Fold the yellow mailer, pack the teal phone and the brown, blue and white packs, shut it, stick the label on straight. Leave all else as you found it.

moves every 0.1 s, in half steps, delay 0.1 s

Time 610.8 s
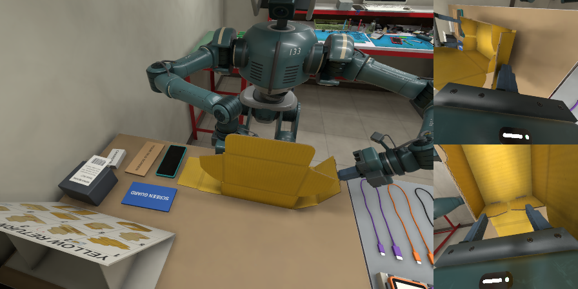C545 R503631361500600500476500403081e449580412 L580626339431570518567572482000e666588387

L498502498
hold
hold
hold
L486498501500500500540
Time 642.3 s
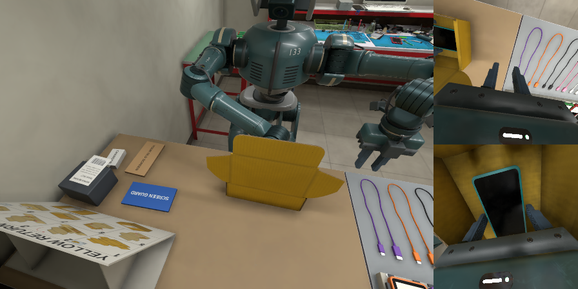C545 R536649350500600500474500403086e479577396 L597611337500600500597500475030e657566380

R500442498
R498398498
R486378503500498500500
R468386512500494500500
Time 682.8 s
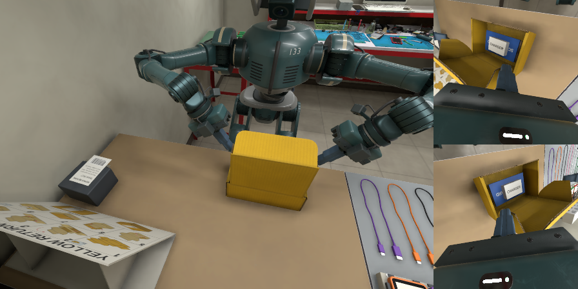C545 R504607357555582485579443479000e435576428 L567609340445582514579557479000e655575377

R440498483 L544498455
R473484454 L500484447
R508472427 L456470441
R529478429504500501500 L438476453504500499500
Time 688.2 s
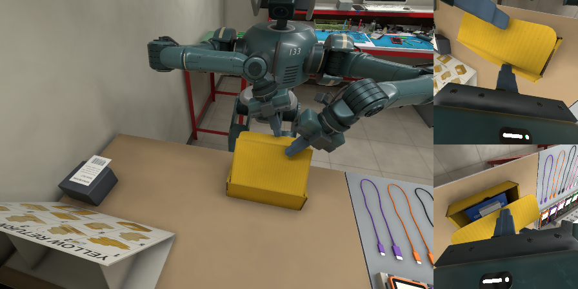C545 R543607367536589473588458478000e454562411 L545605346452587512584550479000e639568369

R495546487 L506518519
R495540485 L506520519
R495536487 L506524519
R498532492 L506526519
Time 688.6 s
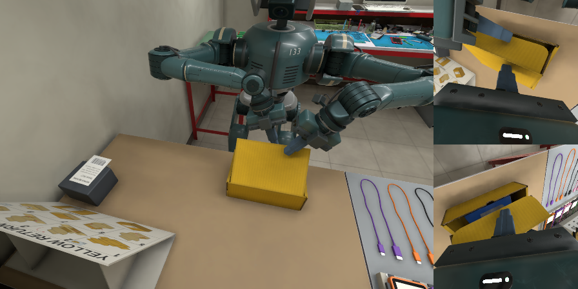C545 R542618365536589473588458478000e454568410 L546609350451587512584550479000e642570370

R500530500e502506498 L505526517
R502530508 L505526515
R502526512 L505524513
R502522512 L504520509
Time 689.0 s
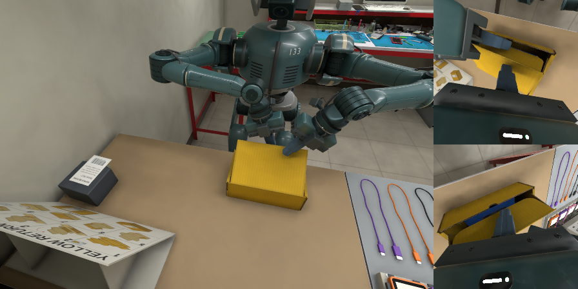C545 R542624365536589473588458478000e454570409 L547614354451587512584550479000e644572371

R501512506 L501512506e502496502
hold
L500502500500500500500
hold
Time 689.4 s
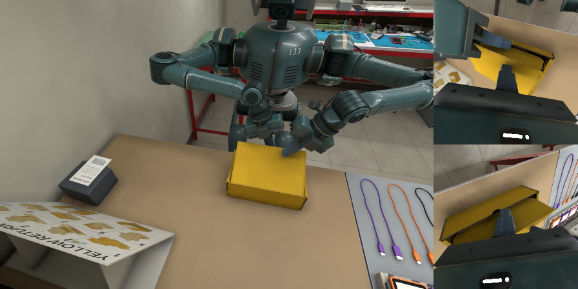C545 R543627367536589473588458478000e453571409 L547616355452587512584550479000e645572371

hold
R499492518500500500536 L500504502
R493482538 L501510506
R452474546 L502522510
R405470545500502500500 L503534514
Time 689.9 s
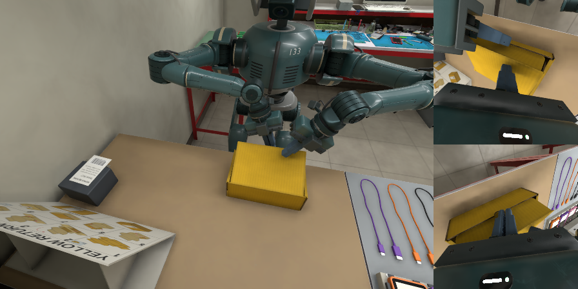C545 R542625370536589473588458478008e452570411 L547617355451587512584550479000e645572372

R378470542498506498500 L503540514
R373472539497512494500e409502628 L502540510
R372476531495522493500 L502536508
R368480525492532489500 L501528504
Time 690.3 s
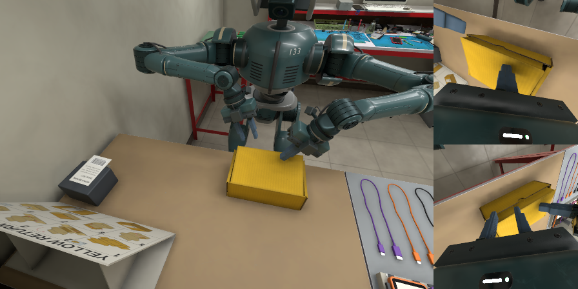C545 R520619379536588470586456475036e434570431 L548624358451587512584550479000e646576372

R367484520489540488500 L500524502
R367486516487546486500 L500522502
R368486513485548485500
R366488512485550485500 L500504500
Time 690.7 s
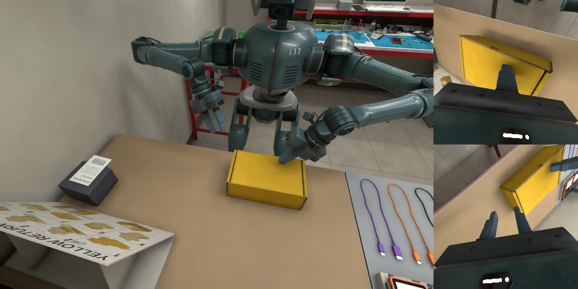C545 R493615384534582453572446457036e423576464 L548629358451587512584550479000e646578372

R365490510485550485500 L500484500
R365494506487548484500 L504464497
R366500501487546484500 L524456479499500494500
R367506495487544486500e523516565 L547462458498500488500
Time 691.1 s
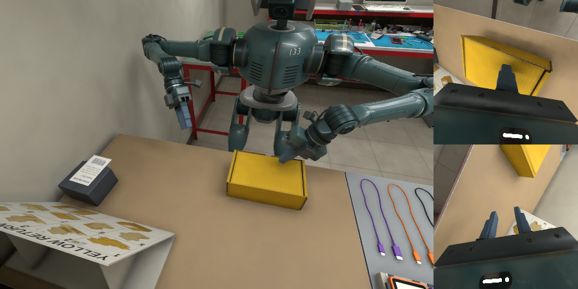C545 R466613386524572435547433443036e425582491 L548627358451587512584550479000e647577372

R368512491487542486500e517516544 L559468448497500484500e510474508
R369516487488542488500e511512526 L561468447495500485500e514472511
R369520485488540488500 L562468449495500485500
R370524482488538488500 L558472452497500484500
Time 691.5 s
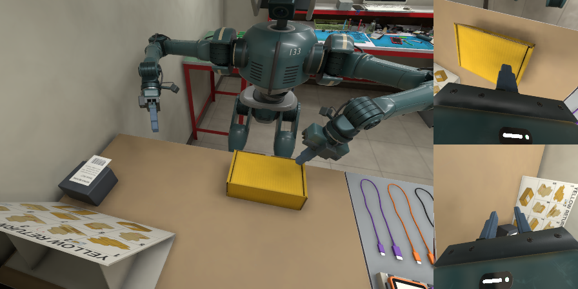C545 R438615384509563423521423439036e429585501 L559619349460591510588541478000e649572374

R370524480489538488500 L537482468
R370524480489538488500 L514492487499500496500
R370524482488538488500
R380522482488536488500
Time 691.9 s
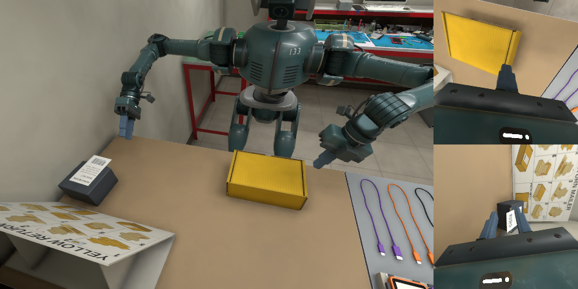C545 R411620380492557418497418443036e428584499 L567615342466594509591535477000e650570375

R424514488493524493500
R472504493
hold
hold
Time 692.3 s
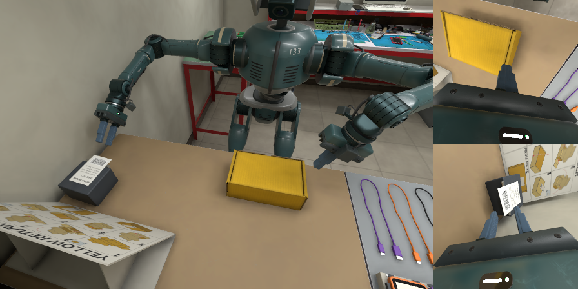C545 R394623378481553417483415450036e426583495 L567615342467594509591535477000e650570375

hold
hold
hold
R499514476
R497526452500498500500
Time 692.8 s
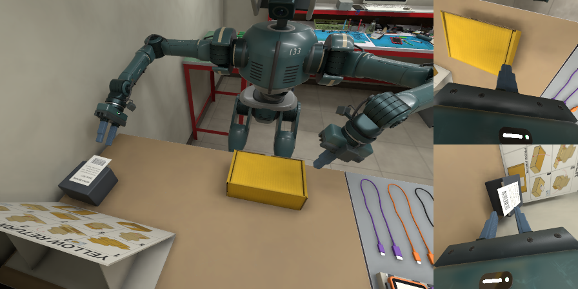C545 R394623378481552417483415450036e426583495 L567615342466594509591535477000e650570375

R493532444
R491530455 L500500500
R494520469
R496514478
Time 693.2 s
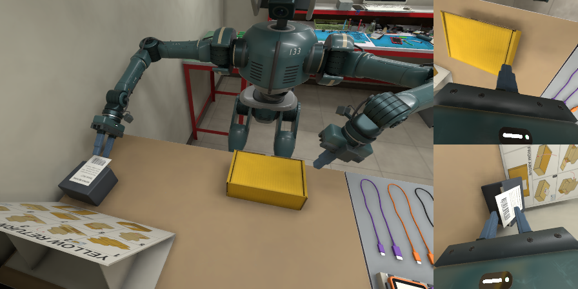C545 R393629367482553417484415450036e424583484 L567615342467594509591535477000e650570375

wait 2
R500500500
hold
R500500500500500500464
R500494502
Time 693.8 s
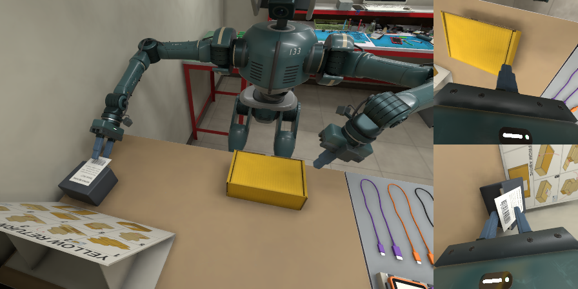C545 R392630365481553417484415450036e423583481 L567615342466594509591535477000e650570375

R500490502
R500488502
R500488502
hold
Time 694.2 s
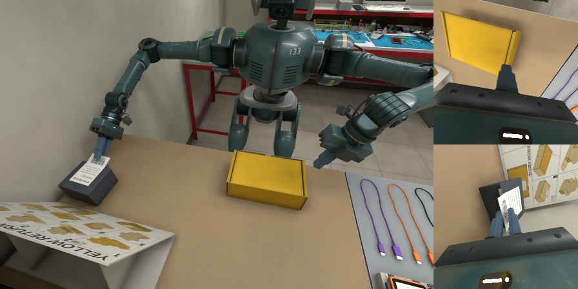C545 R392629366481553417483415450008e423583481 L567615342466594509591535477000e650570375

hold
hold
hold
hold
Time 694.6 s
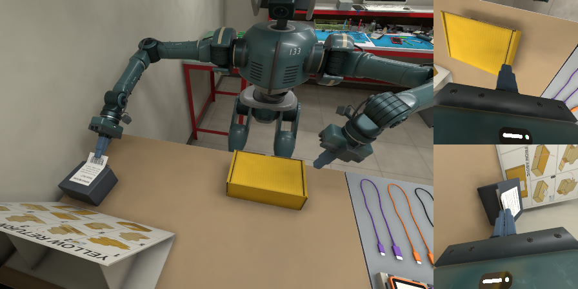C545 R392628365481552417483415450000e423582482 L567615342466594509591535477000e650570375

R501490504 L501500461507504497500
R503472506 L500500427515506495500
R511432502502500500500 L497500442514504497500
R526402497 L498500478
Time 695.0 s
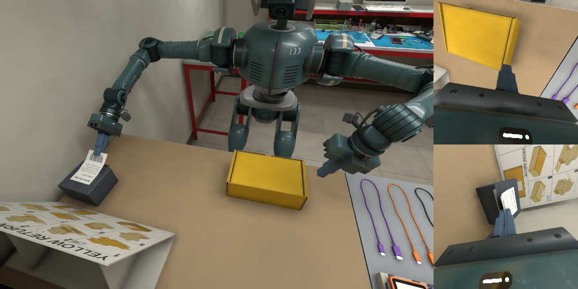C545 R393624366481553417483415450000e423582483 L567615333469594516591534477000e644570371

R566408491502498500500
R603442486504496499500
R624472480506496497500
R630482479506498497500
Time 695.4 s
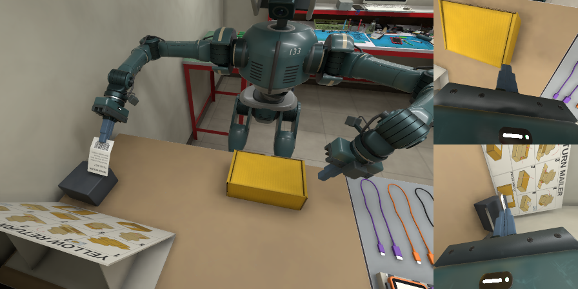C545 R408608364483555418484416448000e424581485 L567615332469593517591535478000e642571370

R632490478506498497500
R632490478504496497500e495484454 Le500500502
R632490478504496497500e497478442
R631486481506496499500e499472431
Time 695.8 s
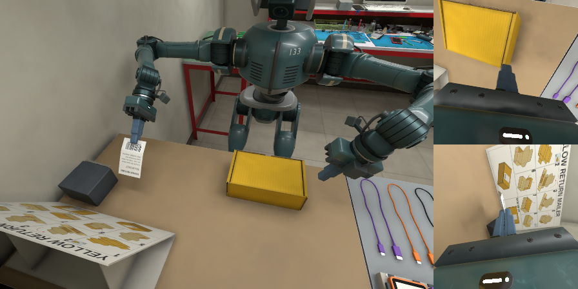C545 R435605360485558420484419444000e423579478 L567615332469594517591534478000e642571370

R633490480506496497500
R633490480506496497500
R633492480506496497500
R633490480e528466393
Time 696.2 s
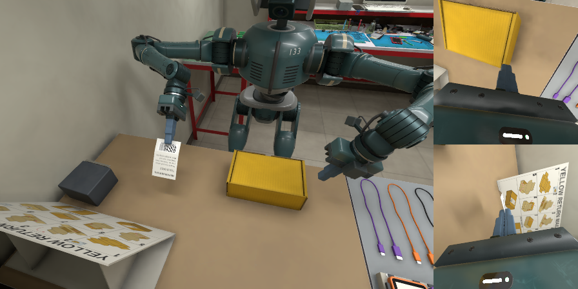C545 R463603356488561422484421440000e423574461 L567615332469594517591534478000e642570370

R631494485502498498500
R633498493
R634502499500498498500
R633506503496498501500e574476390
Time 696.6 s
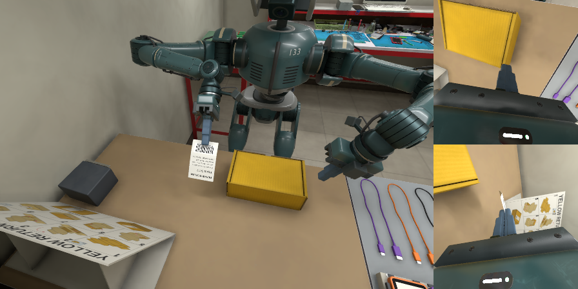C545 R490602353489562423484422439000e431568438 L567615332469594517591534478000e642571370

R634510507494498501500e585478394
R634512509494498501500e598484397
R632514509494500499500e610492403
R624510509492500502500
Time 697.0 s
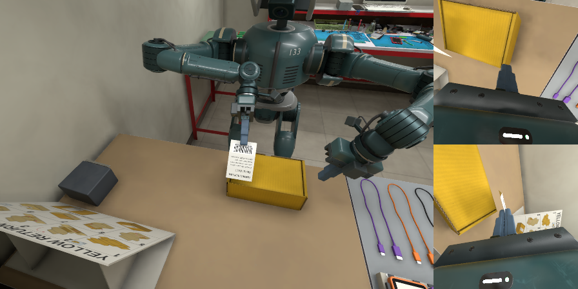C545 R518604355489559420486420442000e448564416 L567615332469594517591534478000e642571370

R581506507
hold
R500500500
L500500500
